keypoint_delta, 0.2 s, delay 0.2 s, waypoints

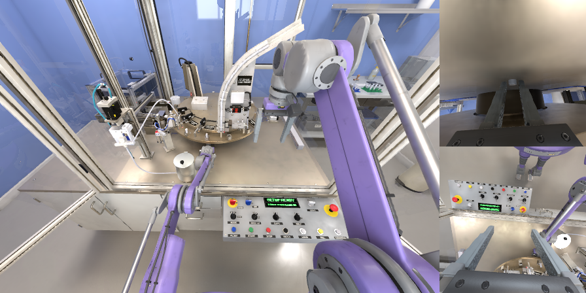R 166 323 390, 0 100 0, -100 0 2, 80. L -79 800 854, 1 59 81, -100 0 1, 25. Camera 815, 0 68 74, 100 0 0

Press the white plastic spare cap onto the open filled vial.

R500499500500501500500501500 L500500500504500500495500500
